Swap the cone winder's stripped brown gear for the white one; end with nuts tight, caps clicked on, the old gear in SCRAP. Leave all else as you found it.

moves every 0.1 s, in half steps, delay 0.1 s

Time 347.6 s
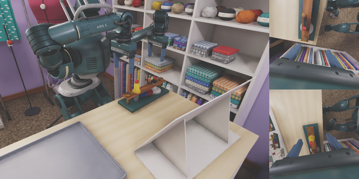C530 R487576429501600500426501567087e427536388 L531580483500600500436500577090e544550551

R429476473 L500462581e478498567
R451484480 L501474558e480496549
R473494488 L502488533e484492528
R489498494 L501496514
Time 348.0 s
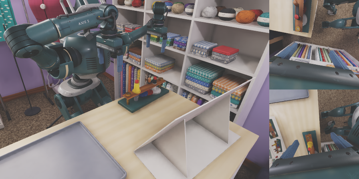C530 R474572424501600500426501567110e414536384 L531573497500600500436500577110e539549566

hold
hold
L501500498500502500500
hold
L500500500500500500500
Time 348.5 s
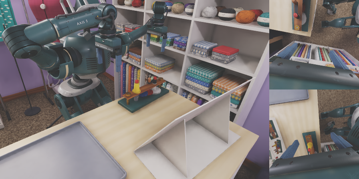C530 R473572423500600500426501567110e413536383 L531572498500600500436500577110e538548568

hold
hold
hold
hold
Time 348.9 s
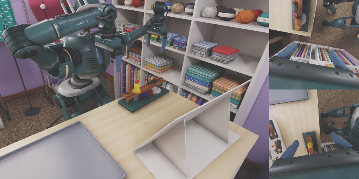C530 R473572423500600500426500567110e413536383 L531572498500600500437500577110e538548568

hold
hold
hold
hold
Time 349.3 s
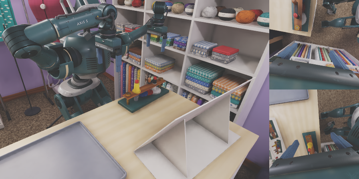C530 R473572423500600500426500567110e413536383 L531572498500600500436500577110e538548568

done
